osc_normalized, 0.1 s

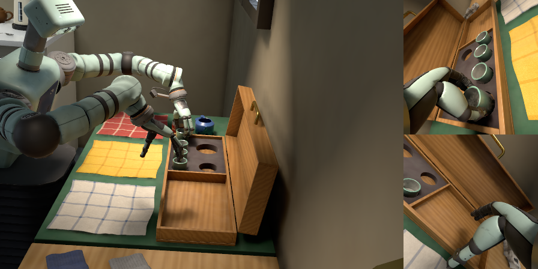R 529 -221 934, 0 0 -100, 100 0 0, 81, tips 13 -10 103, 18 89 104, 3 90 105. L 578 145 849, 0 0 -100, -59 80 0, 38, tips 13 -13 104, 17 -64 105, 3 -65 105. Base. Camera 590 -1326 1483, 4 92 -40, 100 -1 8

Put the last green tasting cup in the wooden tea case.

[0.000, 0.000, 0.000, 0.000, 0.000, 0.000, -1.00, 0.000, 0.000, 0.000, 0.000, 0.000, 0.000, 0.000, 0.000, 0.000, -0.006, -0.004, -0.016, 0.000, 0.000, 0.000, 0.41, 0.000, 0.000, 0.000, 0.000, 0.000, 0.000, 0.000, 0.000, 0.000, 0.000, 0.000, 0.000]
